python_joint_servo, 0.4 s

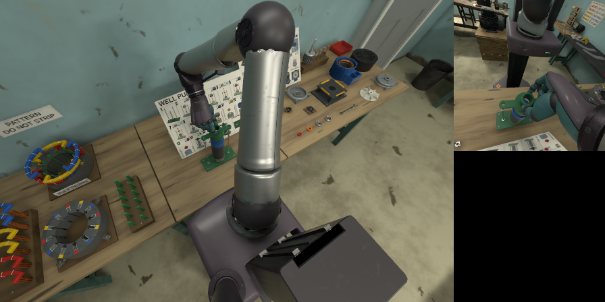R joints 31 40 34 94 -14 95 -134, 393 -68 255, -17 -30 -94, -87 49 0, 16, tips 15 26 124, 15 69 125, 6 45 62, -10 43 56, -22 42 51. Torso joints 724. Base. Head -31 60. Camera 0 119 833, 43 -26 -87, -52 -86 0
arm.servo_j([0.537, 0.699, 0.600, 1.634, -0.253, 1.650, -2.343])
arm.gripper.move(0.016)
arm.move_thumb(0.015, 0.026, 0.124)
arm.move_index(0.015, 0.069, 0.125)
arm.move_middle(0.006, 0.045, 0.062)
arm.move_ring(-0.010, 0.043, 0.056)
arm.move_little(-0.022, 0.042, 0.051)
torso.move(0.724)
base.move(0.000, 0.000, 0.000)
head.move(-0.542, 1.048)

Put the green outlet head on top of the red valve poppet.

arm.servo_j([0.527, 0.735, 0.591, 1.651, -0.283, 1.598, -2.346])
arm.gripper.move(0.000)
arm.move_thumb(0.017, 0.048, 0.118)
arm.move_index(0.018, 0.047, 0.118)
arm.move_little(-0.021, 0.041, 0.052)
head.move(-0.540, 1.048)
